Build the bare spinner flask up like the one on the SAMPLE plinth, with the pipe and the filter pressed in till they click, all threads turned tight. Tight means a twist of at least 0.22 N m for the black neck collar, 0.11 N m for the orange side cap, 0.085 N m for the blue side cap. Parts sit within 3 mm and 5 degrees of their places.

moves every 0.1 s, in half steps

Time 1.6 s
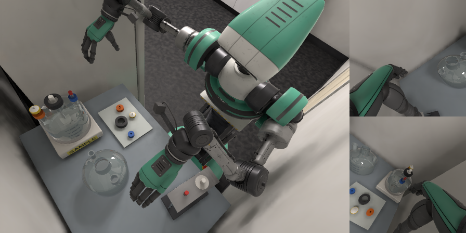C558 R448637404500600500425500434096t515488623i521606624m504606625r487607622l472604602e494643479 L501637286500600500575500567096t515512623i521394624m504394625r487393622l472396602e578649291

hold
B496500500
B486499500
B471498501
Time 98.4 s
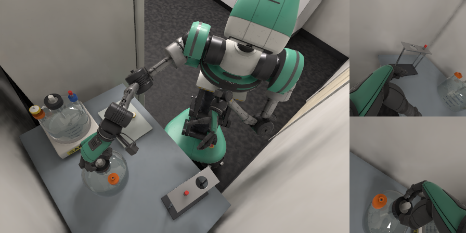C558 R456670307501600499414500450040t515519624i524574625m506574625r490540566l479539559e484664394 L545685344418548469460491591096t515512623i521394624m504394625r487393622l472396602e643710376

R499500498501602502500
R498492501502554504500
R499488503501518502500
R499488503
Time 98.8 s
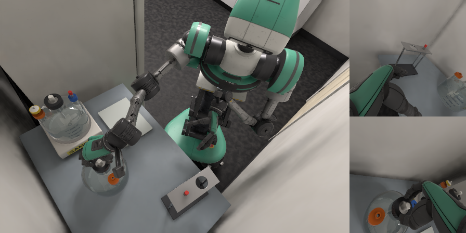C558 R456669307500600500400500493041t515519624i523575625m506575625r490540566l479539559e490659385 L545685343418548469460491591096t515512623i521394624m504394625r487393622l472396602e643710376

hold
hold
hold
hold
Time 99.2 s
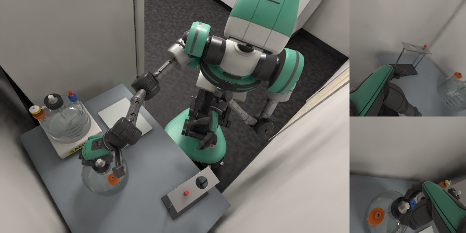C558 R456669307500600500400500493041t515519624i523575625m506575625r490540566l479539559e490659385 L545685344418548469460491591096t515512623i521394624m504394625r487393622l472396602e643710376

R496500502500468500500t500497500i501503500m500503500
R496500500500434500500t500491500i501508500m500508500
R495500503500416500500t500486500i500513500m500513500
R496498502500414500500i500511500e461516553
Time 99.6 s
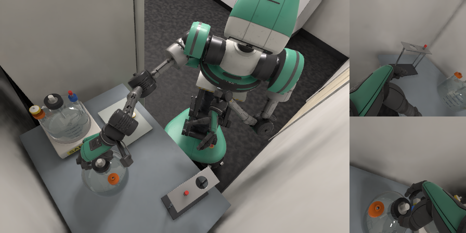C558 R455669307500600500409500458055t515512625i524582625m506582625r490540566l479539559e485663391 L545685344418548469460491591096t515512623i521394624m504394625r487393622l472396602e643710376

R499498503500414500500
R501500502500414500500
R500500500499416498500
R500498500499420498500
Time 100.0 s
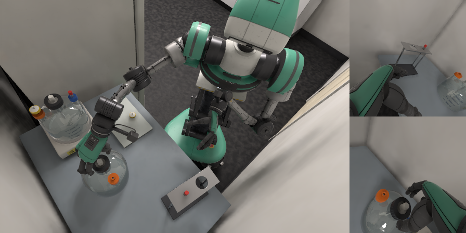C558 R455669307500600501449500414068t515505624i524588625m506588625r490540566l479539559e480664399 L545685344418548469460491591096t515512623i521394624m504394625r487393622l472396602e643710376

R500498500497448499500
hold
R500500500
R500498500500500500500
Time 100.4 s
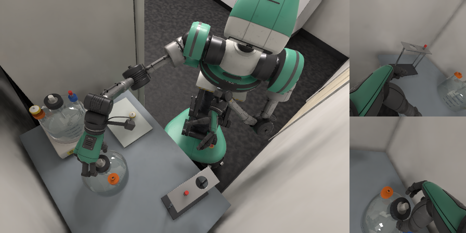C558 R455669307500600500470499405068t515505624i524588625m506588625r490540566l479539559e479664400 L545685344418548469460491591096t515512623i521394624m504394625r487393622l472396602e643710376

hold
R500500500
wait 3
R503500501
hold
R500500500
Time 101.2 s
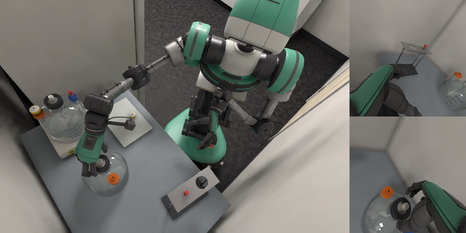C558 R455669307500600500470500405068t515505624i524588625m506588625r490540566l479539559e479664400 L545685344418548469460491591096t515512623i521394624m504394625r487393622l472396602e643710376

hold
R500500500
R503508501t500506500i500494500m500494500
R503522501t500511500i500489500m500489500
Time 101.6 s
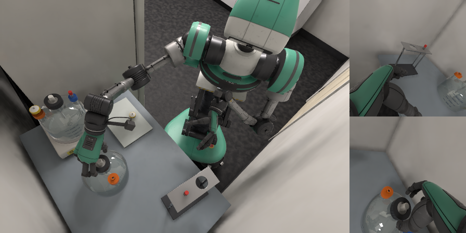C558 R455669307500600500470499405067t515506624i524587625m506587625r490540566l479539559e479664400 L545685344418548469460491591096t515512623i521394624m504394625r487393622l472396602e643710376

R500528500t500512500i500488500m500488500
R500524500t500501500i500499500m500499500
R500518500t500507500i500499500m500499500r500500499l500501499
R500514500502500499500t501509499m500498499r500500497l500501498
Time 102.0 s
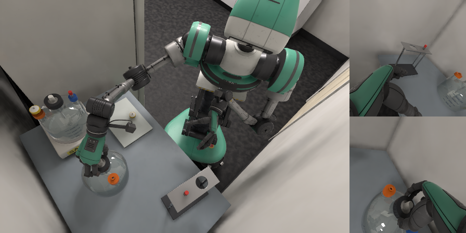C558 R456674307500600500470499405056t515511625i524581625m506582625r490540566l479539559e479667402 L545685344418548469460491591096t515512623i521394624m504394625r487393622l472396602e643710376

R500508500502524499500t501511499i499496500m500495499l500500497
R498512501500568500500t501512499i499495500m500494499r500500497l500500497
R497514499500578500500t502513499i499494499m500492499r500500497
R499512498500548500500t504514499i499492499l501501498
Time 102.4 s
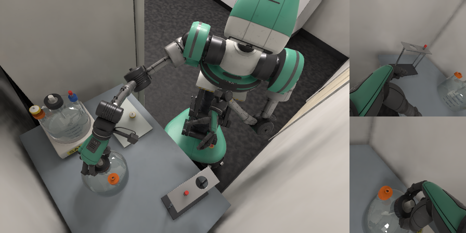C558 R455675307500600500440500420053t511512624i524581626m507581625r490540562l478539556e480668400 L545685344418548469460491591096t515512623i521394624m504394625r487393622l472396602e643710376

R499508498t507516499i499492499m499492499r500501498l501501498
R499508498501504502500t509517498m499491498r500501498
Rt510518498i498492499r500501498l500501498
Rt511520498i498491499m499491498r500501498
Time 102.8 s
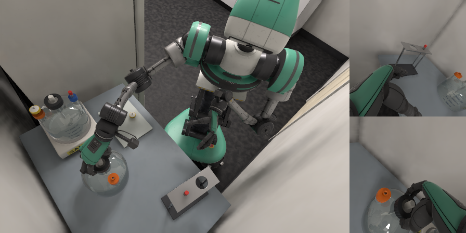C558 R455675307499600500435499424053t510512624i524580625m507580625r490541560l479540554e481668400 L545685344418548469460491591096t515512623i521394624m504394625r487393622l472396602e643710376

R499508498502526499500
R499508498502570499500t511522497i498490499m499490498r500501498l500501499
R499506498500580500500t511524497i498489499m499489498l500501499
R503506496498550501500t514524497r499501498l500501498
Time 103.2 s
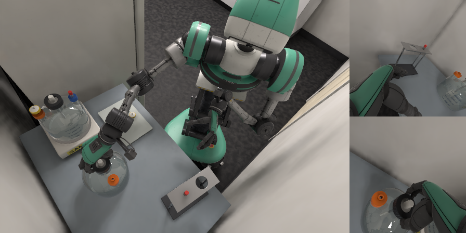C558 R455676307500600500413500450051t510513624i524580625m506577624r490542558l478542552e484667395 L545685344418548469460491591096t515512623i521394624m504394625r487393622l472396602e643710376

Rm500494499
R497506499501506502500
hold
Rt513523496i497488498r500501499
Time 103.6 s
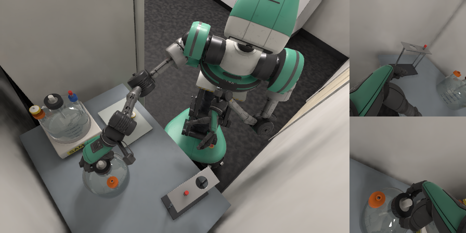C558 R455675307500600500410500456050t512514624i525580626m506576625r490542556l478542551e485667393 L545685344418548469460491591096t515512623i521394624m504394625r487393622l472396602e643710376

R501502493t506511499i498494499m500497499
R505494488t499500500i500499500m500501500r500499500
R507492487t499499500i500501500r500499500
R506492490t500499500i501502500m500502500
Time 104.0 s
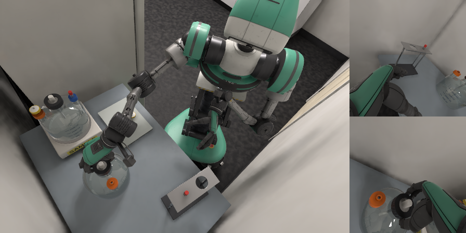C558 R456675306500600501410500457053t511511624i524581625m506578625r490542556l478542551e486666392 L545685344418548469460491591096t515512623i521394624m504394625r487393622l472396602e643710376

R504494495498476501500t501499500i500502500m500503500
R502498499500432500500t501498500i500503500m500503500e472506540
R499500503500398500500t503493500i500507500m500510500r500499502l500498503
R499498503499386498500t503494500i500506500m501510500r500499506
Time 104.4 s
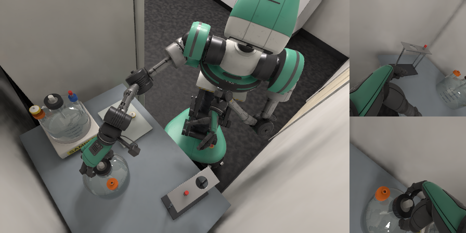C558 R456675305499600501433500425060t512509624i524585625m506582625r490542556l478542551e482667398 L545685344418548469460491591096t515512623i521394624m504394625r487393622l472396602e643709376

R500498500499408498500t503496500i500504500m501507500r500499505l501498506
R500498500497450499500m500501500l500500504
Ri499500500r500500502l500500502
Rr500500502l500500502
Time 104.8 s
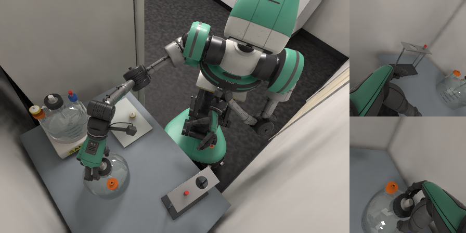C558 R456674305500600499470499405069t514505624i524589625m506589625r490541562l478540556e480666401 L545685343418548469460491591096t515512623i521394624m504394625r487393622l472396602e643709376

Rt501501500
Rr500500502
Rt500504500i500497500m500497500r500500503l501499502
R503500496t500509500i500492500m500492500
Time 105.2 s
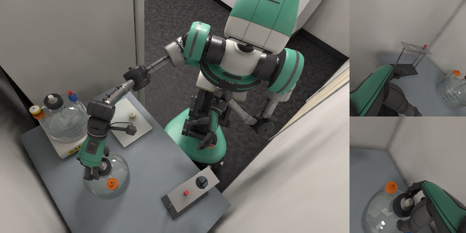C558 R456674305500600499470499405066t515507624i523587625m506587625r490541565l479539559e480666401 L545685344418548469460491591096t515512623i521394624m504394625r487393622l472396602e643709376

R503500494t500513500i500488500m500488500
R503498494t500511500i500488500m500489500
R503498496t500503500i500500499m500501500
Rt501512499i500498500m500500499r500500497l500501498
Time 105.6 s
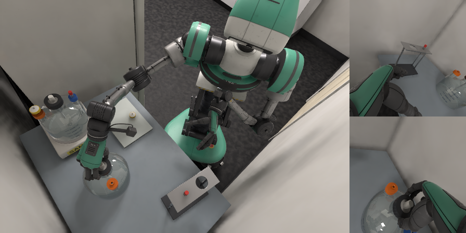C558 R456674304500600499469499405055t515511624i524582625m506581625r490541566l479539559e480666400 L545685344418548469460491591096t515512623i521394624m504394625r487393622l472396602e643709376

R504500500500506500500t502521497i499495499m500496498l501500497
R502506499502544499500t502522497i499493500m500494499r500500497
R499512498500580500500t503523496i499488499m500490498r500500497l501500497
R498512496501568502500r500500497
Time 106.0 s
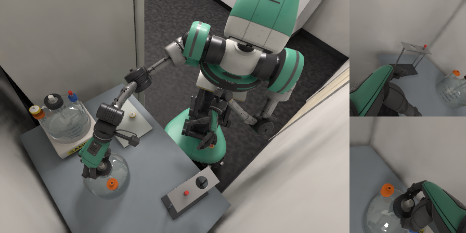C558 R457675305500600499439499420051t508515623i524581625m506580625r490540562l479539556e481667399 L545685344418548469460491591096t515512623i521394624m504394625r487393622l472396602e643709376

R500510496501532502500t510522497m500489498l500500498
Rt515522497r500500497l500500498
Rt516522497l500500498
R499508498500510500500t517523497r500501497l500501498
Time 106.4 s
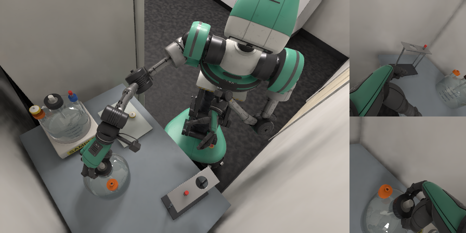C558 R457675305500600500435500424050t509514624i525581625m506578625r490540559l479539553e482667397 L545685344418548469460491591096t515512623i521394624m504394625r487393622l472396602e643709376

R499510498500548500500
R502508495500582500500i497489499m499494499l500501499
R502508492500568500500
R501508493499532503500i498489498m499500500r500501499l500501499
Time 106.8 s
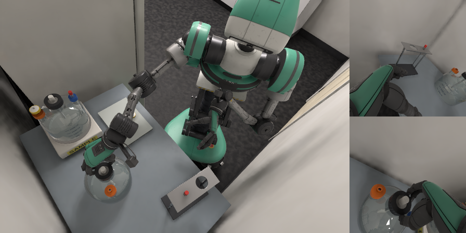C558 R457675304500600500411500455043t515519624i523581626m505572623r490541557l478541552e486666392 L545685344418548469460491591096t515512623i521394624m504394625r487393622l472396602e643709376

Rt507517497m500499500
R496508500500504500500l500501499
Rr499501499
hold
R496506497t505513498i499492499
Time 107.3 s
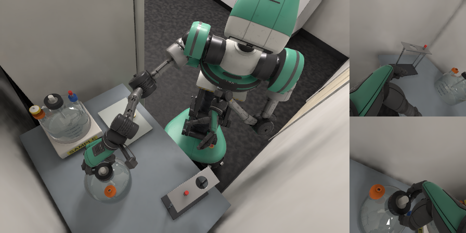C558 R457675305500600500410500457042t516519624i523580625m506571623r490542556l478542551e486666391 L545685344418548469460491591096t515512623i521394624m504394625r487393622l472396602e643709376

R496500497t502504500i500497500r501500500
R499494498t500499500i500501500m500501500
Rt500499500i500502500m500502500
R501496497500494500500t500499500i500502500m500503500
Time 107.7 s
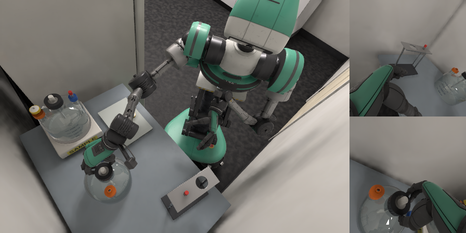C558 R457675304500600500410500457045t516516624i523581625m506572623r491542556l478542551e486665391 L545685344418548469460491591096t515512623i521394624m504394625r487393622l472396602e643710376

R499498498500454500500t501499500i500503500m500503500
R500498500500412500500t501494500i500506500m500508501r500499502l500499501
R499500503500388500500t500489500i500510500m500513501r499499502
R499498503497392499500t499491500i501509500m500512501r499498506l501498505e472496536
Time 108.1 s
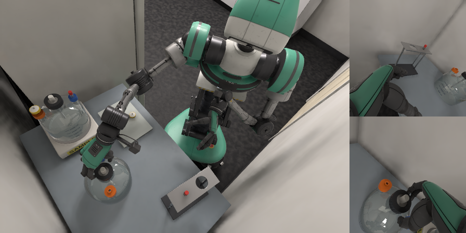C558 R457675304500600501441501419059t516511624i523589625m506580624r491542558l478541552e482667397 L545685344418548469460491591096t515512623i521394624m504394625r487393622l472396602e643709376

R500498500497428499500i501506500m501508501l500499504
hold
Ri501500500r500500502l501499503
R501500502500500500500i500498500m500501500r500500502l501499503
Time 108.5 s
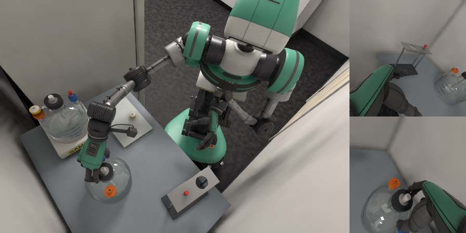C558 R457674304500600500469500405071t515506624i524595625m506588625r490540562l478540556e480666400 L545685344418548469460491591096t515512623i521394624m504394625r487393622l472396602e643709376

Ri500497500r500500502
Ri500497500r500500502l500500502
R501494502i500496500r500500502
R501468502i500496501
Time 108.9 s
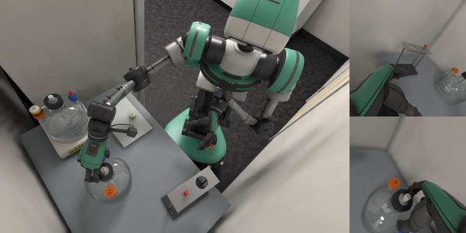C558 R457674304500600500469500405071t515506624i524594625m506588625r490540565l479539559e480666400 L545685344418548469460491591096t515512623i521394624m504394625r487393622l472396602e643709376

R500438500
R500418500i500496501
R501424502
R501452502i500499500
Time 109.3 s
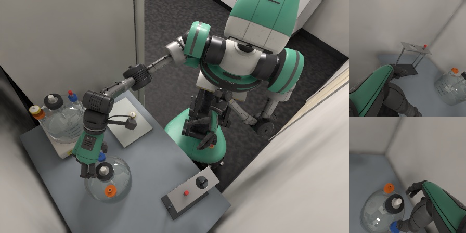C558 R457661304500600500469500405069t515506624i524590626m506588625r490540566l479539559e481659395 L545685344418548469460491591096t515512623i521394624m504394625r487393622l472396602e643709376

R500480500i500498499
hold
Ri500499500
R504494498
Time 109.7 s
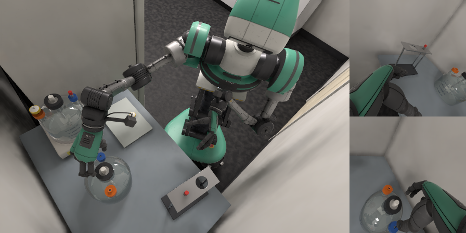C558 R457658304500600500469500405068t515506624i524588625m506588625r490540566l479539559e481657395 L545685344418548469460491591096t515512623i521394624m504394625r487393622l472396602e643709376

R514460483
R521428472
R519438476
R510474490
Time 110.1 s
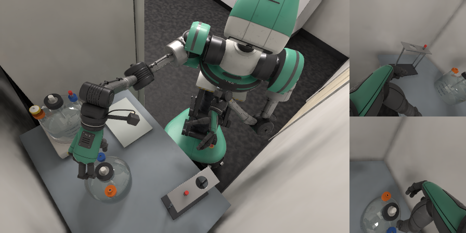C558 R460648300500600500470500405068t515506624i524588626m506588625r490540566l479539559e484649389 L545685344418548469460491591096t515512623i521394624m504394625r487393622l472396602e643709376

hold
hold
R498500501
hold
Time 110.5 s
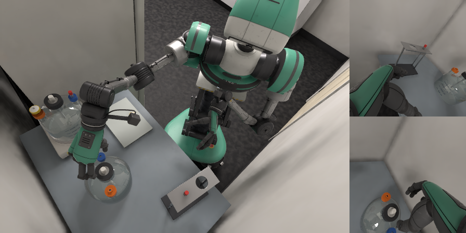C558 R460648300500600500470500405068t515506624i524588626m506588625r490540566l479539559e484649389 L545685344418548469460491591096t515512623i521394624m504394625r487393622l472396602e643709376

R500520500
R500560500
R500592500
R498604501
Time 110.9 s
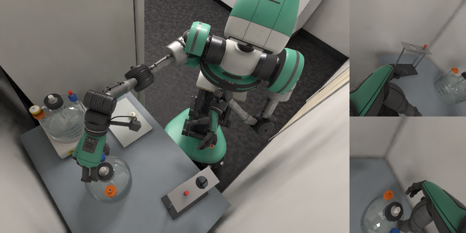C558 R460658300500600500470500405068t515506624i524588626m506588625r490540566l479539559e483656391 L545685344418548469460491591096t515512623i521394624m504394625r487393622l472396602e643709376

R500592500
R503572501
R501544502
R501520502
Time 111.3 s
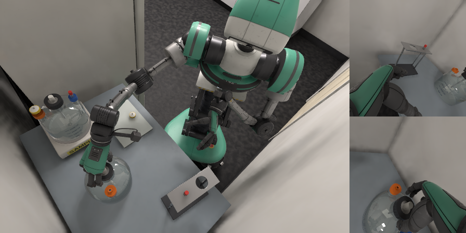C558 R460673300500600500469500405068t515506624i524588626m506588625r490540566l479539559e482665396 L545685344418548469460491591096t515512623i521394624m504394625r487393622l472396602e643709376

hold
R500500500
hold
Rt500506500i500496500m500494500
R498498501t500512500i500490500m500489500
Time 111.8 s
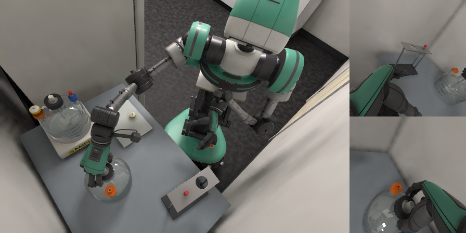C558 R460674300500600500469500405063t515508624i524586626m506586625r490540566l479539559e482665396 L545685344418548469460491591096t515512623i521394624m504394625r487393622l472396602e643709376

R497500499t500512500i500489500m500488500
Rt500499500i500490500m500495500
Rt500503500i500499500m500499500
R498500501t500512499i499497499m500496499r500500498l500501499
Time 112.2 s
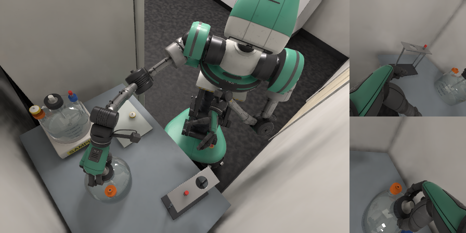C558 R460674300500600500469500405056t515509624i524580626m506580626r490540566l479539559e483665396 L545685344418548469460491591096t515512623i521394624m504394625r487393622l472396602e643709376

R498506501500524500500t501522497i499494499m500492498r500500497l501500497
R496514502500568500500t501524497i499491499m500490498
R496518500500578500500t502524496i499490498m499489497r500500497l501501497e509506491
R496516500500548500500t507523497i498489499m499487497r500500497l501501497
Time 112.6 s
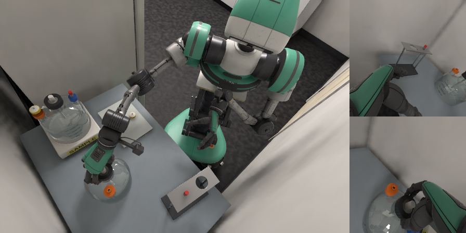C558 R460675300500600499437499422052t507513623i525579625m507581625r490540562l479540556e484666395 L545685344418548469460491591096t515512623i521394624m504394625r487393622l472396602e643709376

Rt512523497m499486497
R496512502503506501500t515523497r500500497l500500498
hold
Rt517523497r500501497l500500498
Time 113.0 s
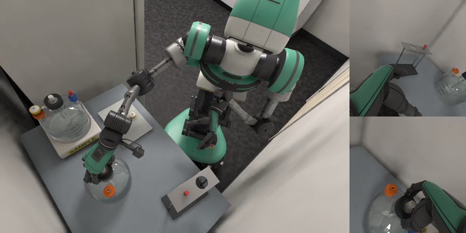C558 R459675300499600499435499424052t508513623i525579625m507581625r490540559l479540553e484666394 L545685344418548469460491591096t515512623i521394624m504394625r487393622l472396602e643710376

hold
R496508500t509512500i498495500m499493499r500500499
R496498500t498500500i500499500m500500501r500499501l500500501
R496494500t497500500i500501500m500501500
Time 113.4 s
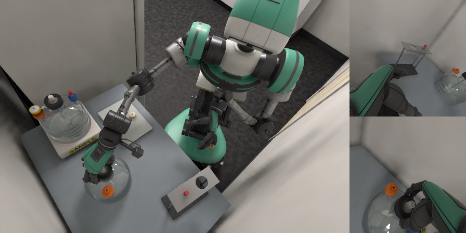C558 R459675300500600500435500424054t509511624i526579626m507582626r490540558l479540553e484665394 L545685344418548469460491591096t515512623i521394624m504394625r487393622l472396602e643710376

R498494501t497499500i500501500m500502500
Rt498499500i500502500m500503500
Rt499499500i500503500m500503500
R500488500t502494500i499509500m500506500r500500502l500500502
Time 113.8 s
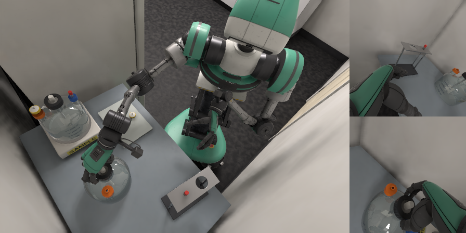C558 R459674300500600500434500425059t507509624i526582626m507585626r490540559l478540553e484665394 L545685344418548469460491591096t515512623i521394624m504394625r487393622l472396602e643710376

R500468500t505495500i499507500m500504500l500499504
R500462500t506496500i498505500r500501504
Rt505499500r500501504l501499504
Rl501500502
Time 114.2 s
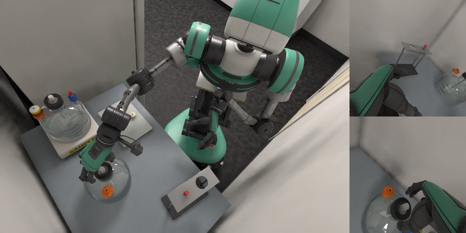C558 R459669300500600500434500425069t514505624i524589626m507588626r490540563l479539558e484662392 L545685344418548469460491591096t515512623i521394624m504394625r487393622l472396602e643710376

R500500500r500500502l501500502
Rr500500502l500500501
R503480514500488500500t501507501i500496500m499494500
R505448543500466500500t501512501i500490500m499489500
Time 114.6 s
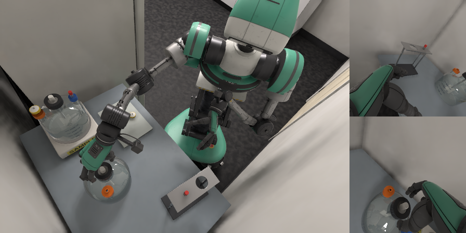C558 R459667302500600500438500421063t515508625i524587626m506585626r490540566l479539559e484662393 L545685343418548469460491591096t515512623i521394624m504394625r487393622l472396602e643710376

R508438578500454500500t501512500i500489500m500488500
R511458608499456498500i500490500m500495500
R513494623501464497500t500502500i500495500m500497500
R515520627502470499500t500499500i500499500m500498500
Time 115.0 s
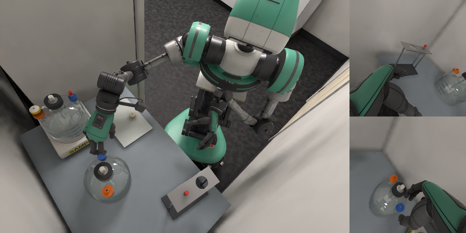C558 R461660323500600499463499407044t515517625i524576626m506577626r490540566l479539559e475665407 L545685344418548469460491591096t515512623i521394624m504394625r487393622l472396602e643710376

R517538623502474499500t500507499i500496499m500494499r500500499l500500499
R519550617502480499500t500502499i500498499m500498499r499500500l501500500
R518558611502482499500t500501500i500499500m500501500
R519564606504484498500i500502500r500500501l500500501e522556607
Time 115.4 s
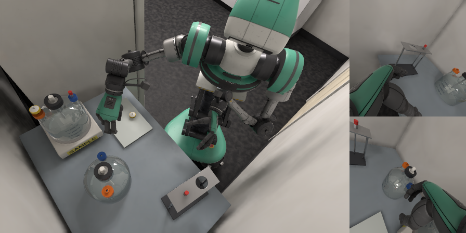C558 R465670346499600499477498403040t515519624i524574625m506574625r490540566l479539559e472673433 L545685344418548469460491591096t515512623i521394624m504394625r487393622l472396602e643710376

R519570601503486496500e545576587
R519576601503488496500t500499500i500501500e564588579
R517580602502488499500
R519582601503488501500
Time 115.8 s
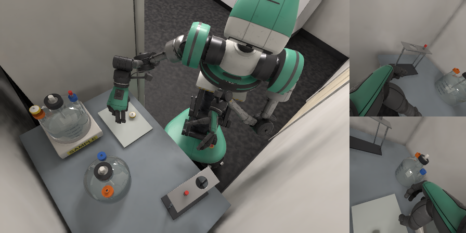C558 R468686366500600499485499401042t515518624i524575625m506575626r490540566l478539560e484690450 L545685344418548469460491591096t515512623i521394624m504394625r487393622l472396602e643710376

R522586598503488501500
R523592592502486499500
R518582575502488499500
R510548543
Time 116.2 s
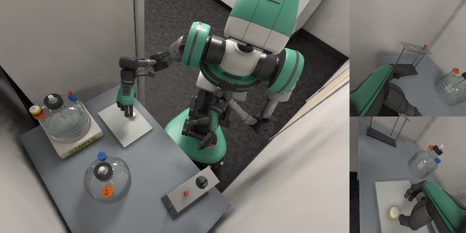C558 R472702383500600499494499400042t515518624i524575625m506575626r490540566l478539560e504701466 L545685344418548469460491591096t515512623i521394624m504394625r487393622l472396602e643710376

R503516514
hold
hold
R503526501
